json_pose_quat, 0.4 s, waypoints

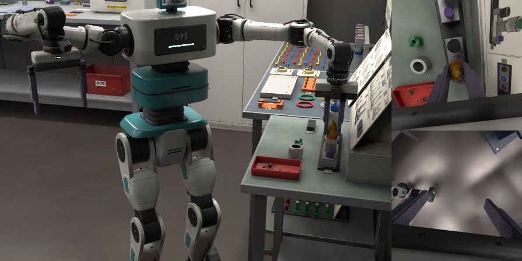R 341 -487 246, 0 0 -100, 0 -100 0, 128. L 607 321 111, 0 0 -100, 67 74 0, 29. Base. Camera 1883 -815 771, -83 42 -37, 45 89 -1
{"right": {"position": [0.341, -0.487, 0.246], "rotation": [0.000, -1.000, 0.000, 0.000], "gripper": 0.128}, "left": {"position": [0.607, 0.321, 0.111], "rotation": [0.002, -0.361, -0.932, 0.002], "gripper": 0.029}, "base": [0.000, 0.000, 0.000]}

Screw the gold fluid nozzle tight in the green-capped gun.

{"right": {"position": [0.342, -0.487, 0.246]}, "left": {"position": [0.608, 0.322, 0.111], "rotation": [0.000, -0.497, -0.868, 0.003], "gripper": 0.000}}
